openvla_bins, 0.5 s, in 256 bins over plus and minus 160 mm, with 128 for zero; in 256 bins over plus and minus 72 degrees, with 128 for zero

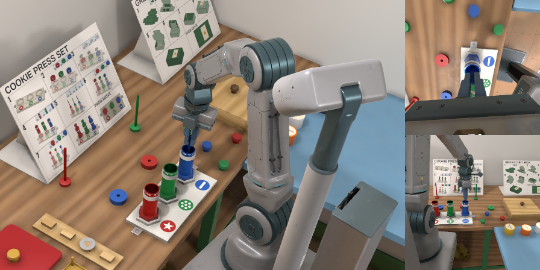R -34 14 1840, -14 74 66, 93 32 -17, 7. Base. Camera 1367, 13 -75 -65

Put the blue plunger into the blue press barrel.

127 135 134 128 127 127 52 128 128 128
